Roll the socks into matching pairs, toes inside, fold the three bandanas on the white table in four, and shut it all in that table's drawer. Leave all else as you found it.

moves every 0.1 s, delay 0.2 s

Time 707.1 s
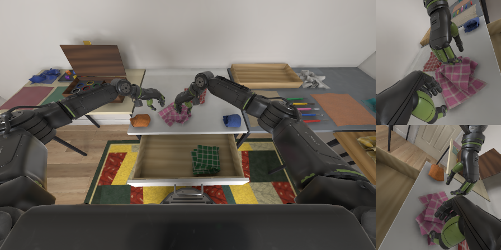C555 R495629365508600499402508519032t515523624i521570625m504571625r487571622l473573609e571576313 L461628373507600506421510439030t515476624i521431625m504430625r487430622l472428609e396568295 E500555

R498502499 L500501500
hold
hold
hold
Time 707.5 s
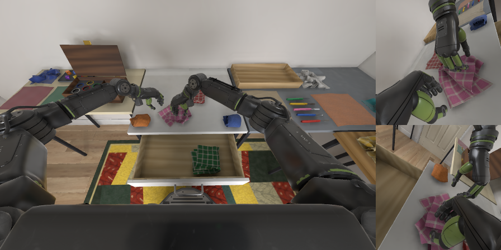C555 R491632364511599498402511516032t515523624i521570625m504571625r487571622l473573609e566576313 L459628374508599507424510436030t515476624i521431625m504430625r487430622l472428609e396568295 E500555

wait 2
R502501499
L502500498
hold
L501500499
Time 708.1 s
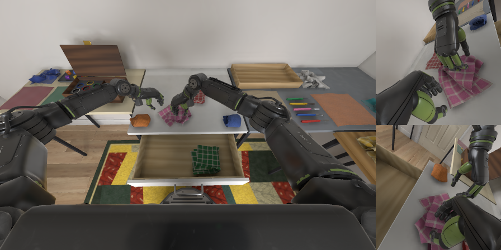C555 R491632364511599498402511516032t515523624i521570625m504571625r487571622l473573609e566576313 L459628374508599507424510436030t515476624i521431625m504430625r487430622l472428609e396568295 E500555

hold
R500502498
R500506498
R500509498
R500509499500500501500
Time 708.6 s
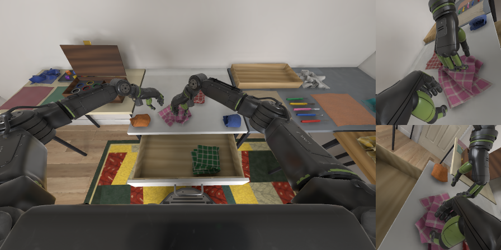C555 R491632364511599498402511516032t515523624i521570625m504571625r487571622l473573609e566576313 L459628374508599507424510436030t515476624i521431625m504430625r487430622l472428609e396568295 E500555

R500509499
R499509499
R499507499
hold
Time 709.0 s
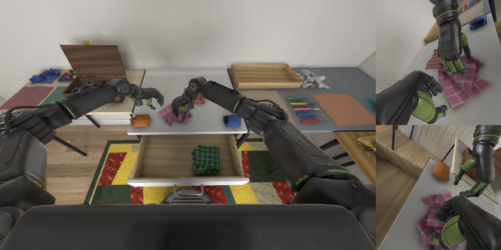C555 R491636364510599498402510516032t515523624i521570625m504571625r487571622l473573609e565578313 L459628374508599507424510436030t515476624i521431625m504430625r487430622l472428609e396568295 E500555

Ri500501500
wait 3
Rt500504500i500496500m500495500r500495500l500496500
hold
Rr500495500l500495500
Rt500503500i500496500m500495500r500495500l500495500
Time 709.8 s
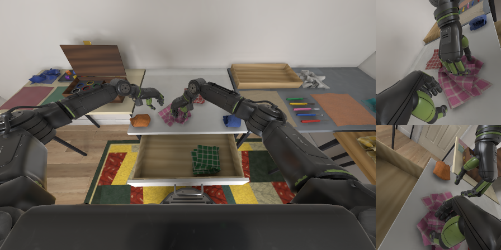C555 R490637364510599498402510516031t515524624i521570625m504570625r487570622l473572610e564579312 L459628374508599507424510436030t515476624i521431625m504430625r487430622l472428609e396568295 E500555

R501501498t500503500m500495500r500495500l500494500
Ri500496500m500495500r500495500l500494500
Rt500503500i500496500m500495500r500494500l500494500
Rt500503500m500495500r500494500l500494500
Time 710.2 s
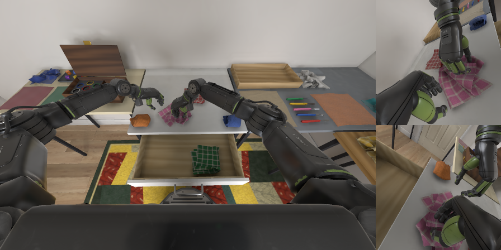C555 R491637364510599498402510516020t515528624i521564625m504563625r487563622l473565610e565579312 L459628374508599507424510436030t515476624i521431625m504430625r487430622l472428609e396568295 E500555

Rt500504500i500496500m500495500r500494500l500494500
Rt500504500i500496500m500495500r500494500l500494500
Rt500504500i500496500m500495500r500494500l500494500
Rt500504500i500496500m500495500r500494500l500494500
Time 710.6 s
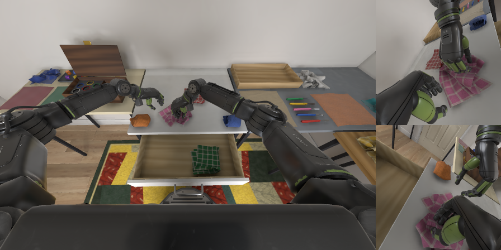C555 R491638364510599498402510516012t515532624i521560625m504557625r487556622l473558610e565579312 L459628374508599507424510436030t515476624i521431625m504430625r487430622l472428609e396568295 E500555

Rt500504500i500496500m500495500r500495499l500495499
Rt500504500i500496500m500495500
Rt500505500i500495500m500495500
Rt500505500i500495500
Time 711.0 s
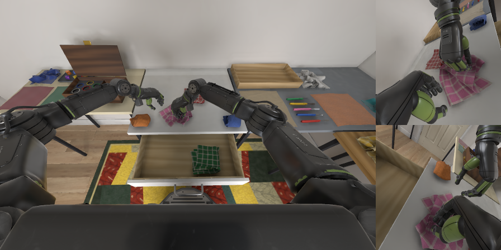C555 R491638364510599498402510516002t515536624i521555625m504551626r487549622l472550610e565579312 L459628374508599507424510436030t515476624i521431625m504430625r487430622l472428609e396568295 E500555

Rt500505500i500494499
Rt500507500i500494499
Rt500507500
Rt500508499
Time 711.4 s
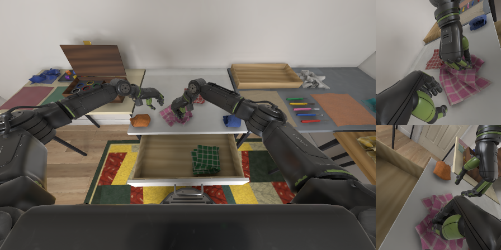C555 R491637364510599498402510516000t515539625i521551626m504548626r487547621l473549609e565579312 L459628374508599507424510436030t515476624i521431625m504430625r487430622l472428609e396568295 E500555

Rt500510496i499495498m501496498
Rt501518494i499490497m501495497
Rt502523491i498488495m501493496
hold
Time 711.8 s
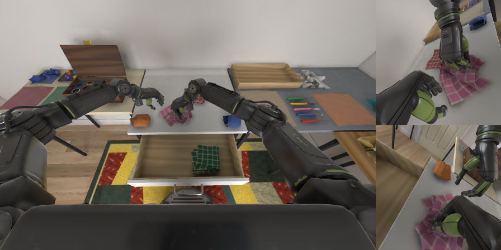C555 R491637364510599498402510516000t515540626i521550625m504548627r487547621l472549609e565579312 L459628374508599507424510436030t515476624i521431625m504430625r487430622l472428609e396568295 E500555

hold
hold
Rt502522492
hold
hold
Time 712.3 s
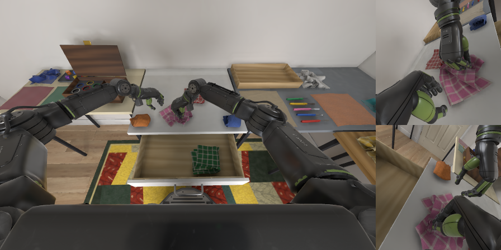C555 R491638364510599498402510516000t515542626i519550625m504549627r487547621l472549609e565579312 L459628374508599507424510436030t515476624i521431625m504430625r487430622l472428609e396568295 E500555

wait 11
R503495500500500501500
R505490500501500502500
R506487500
R506488500500499501500
R506488500500499502500
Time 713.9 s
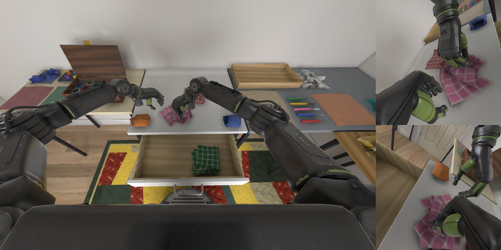C555 R492635364509600499402509516000t515542626i519550626m504549627r487547621l472549609e566579312 L459628374508599507424510436030t515476624i521431625m504430625r487430622l472428609e396568295 E500555

R506488500
hold
hold
hold
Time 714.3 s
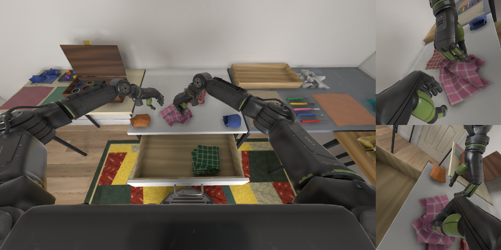C555 R494629365507600499401507516000t515542626i519550626m504549627r487547621l472549609e569577312 L459628374508599507424510436030t515476624i521431625m504430625r487430622l472428609e396568295 E500555

hold
R504497499500499501500 L498499498500496500500t500497500i500503500m500503500r500503500l500503500
R507494500500498502500e505494502 L495498497499492500500t500495500i500501500m500502500
R508492502500498502500 L494497496499490501500t500497500i500502500m500503500
R509492502500498501500 L494497496499489501500t500494499i500502500
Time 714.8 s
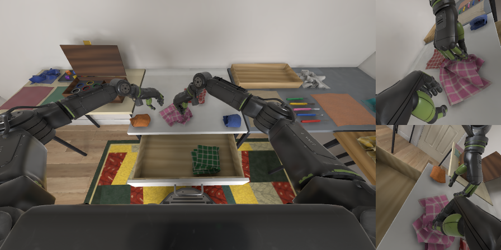C555 R494629365506600499401506515000t515542626i519550626m504549627r487547621l472549609e570577312 L459628374508599507426510434029t515475624i521432625m504431625r487431622l472429609e396568294 E500555

R510491502500497501500 L493497496499487501500t500501500i500499500m500501500
R511491502500496502500 L493498495499486501500i500501500
R512490503500496502500 L494498495499485501500
R513490503500496502500 L494498495499484501500i500501500e496495497
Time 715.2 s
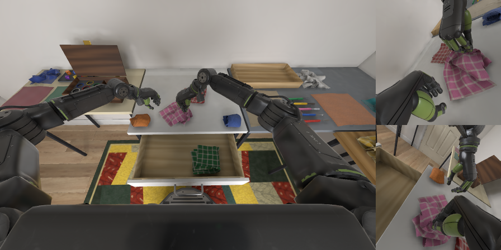C555 R497625366505600499401505512000t515542626i519550626m504549627r487547621l472549609e573574313 L456627373506600506438508422021t515470624i521434625m504434625r487433622l472431609e393565292 E500555

R514490504501496503500 L496498495499483501500e498496499
R515491504500495503500 L497499496498482501500
R516491504500495503500 L499500496498481501500
R516491504500495503500 L501500496498481500500
